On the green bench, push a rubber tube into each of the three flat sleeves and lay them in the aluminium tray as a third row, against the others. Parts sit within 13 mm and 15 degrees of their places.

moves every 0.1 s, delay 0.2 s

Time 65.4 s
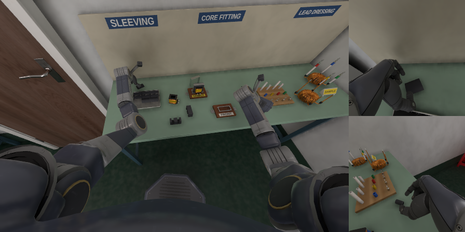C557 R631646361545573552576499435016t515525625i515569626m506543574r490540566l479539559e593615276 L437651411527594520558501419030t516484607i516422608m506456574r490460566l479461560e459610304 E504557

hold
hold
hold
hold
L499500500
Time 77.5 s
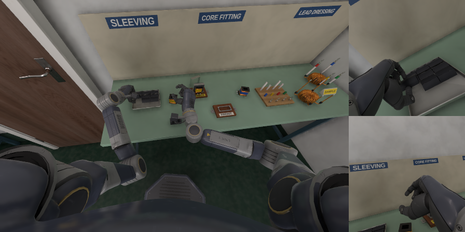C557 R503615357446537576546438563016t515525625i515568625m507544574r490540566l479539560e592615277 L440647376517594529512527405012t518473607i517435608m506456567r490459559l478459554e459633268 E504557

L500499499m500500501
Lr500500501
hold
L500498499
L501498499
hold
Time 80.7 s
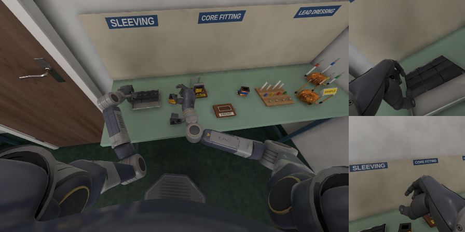C557 R503615357446537576546438563016t515525625i515568625m507544574r490540566l479539560e592615277 L435642376517594530512528405023t516479606i516427608m506456574r490460566l479461559e459632272 E504557

L457473487t499512511
L453479486
L453483486t499504503
L462487488t499501501
L473490491
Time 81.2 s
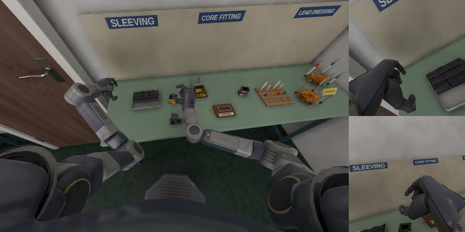C557 R503615357446537576546438563016t515525625i515568625m507544574r490540566l479539560e592615277 L414629370517594530512528405041t515492617i515415618m506456574r490460566l479461559e452627286 E504557

L486495495500500500500
hold
L501499499
hold
hold
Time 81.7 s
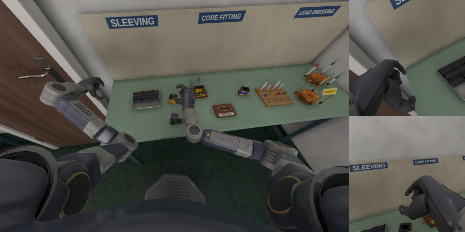C557 R503615357446537576546438563016t515525625i515568625m507544574r490540566l479539560e592615277 L404625367517594530512528405042t515492618i515415619m506456574r490460566l479461559e448625289 E504557

hold
hold
L501500500
hold
L501499499
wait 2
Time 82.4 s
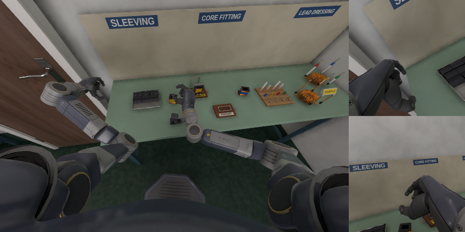C557 R503615357446537576546438563016t515525625i515568625m507544574r490540566l479539560e592615277 L404625368517594530512528405042t515492618i515415619m506456574r490460566l479461559e449625289 E504557

hold
hold
hold
hold
hold
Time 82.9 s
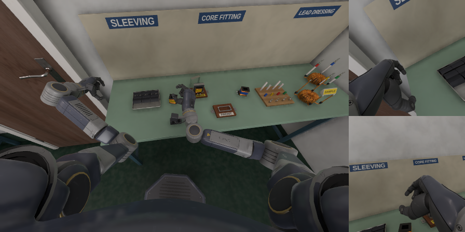C557 R503615357446537576546438563016t515525625i515568625m507544574r490540566l479539560e592615277 L404625368517594530512528405042t515492618i515415619m506456574r490460566l479461559e449625289 E504557

done
